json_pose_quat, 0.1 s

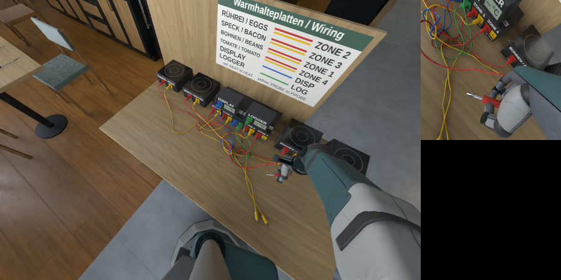R 123 473 953, -9 -47 -88, 16 86 -48, 1, tips 17 36 106, 19 59 108, 6 45 62. Base. Head 108 62. Camera -80 235 1579, -15 45 -88, 95 31 0
{"arm": {"position": [0.123, 0.473, 0.953], "rotation": [0.024, -0.088, -0.965, 0.247], "gripper": 0.001, "thumb": [0.017, 0.036, 0.106], "index": [0.019, 0.059, 0.108], "middle": [0.006, 0.045, 0.062]}, "base": [0.000, 0.000, 0.000], "head": [1.891, 1.082]}

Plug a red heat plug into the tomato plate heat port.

{"arm": {"position": [0.106, 0.479, 0.972], "rotation": [0.055, -0.155, -0.959, 0.231], "gripper": 0.000, "thumb": [0.018, 0.044, 0.102], "index": [0.020, 0.051, 0.103]}}
